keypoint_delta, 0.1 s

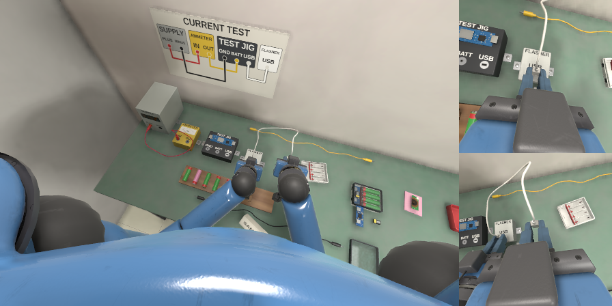R 213 635 307, 22 70 68, 95 0 -31, 15. L 92 720 347, 22 70 67, 95 0 -31, 15. Base. Camera 783, 0 88 48, 100 0 0

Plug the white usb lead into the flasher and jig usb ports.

R500501501515499496487499505 L499513503482508497510508488 B500500500
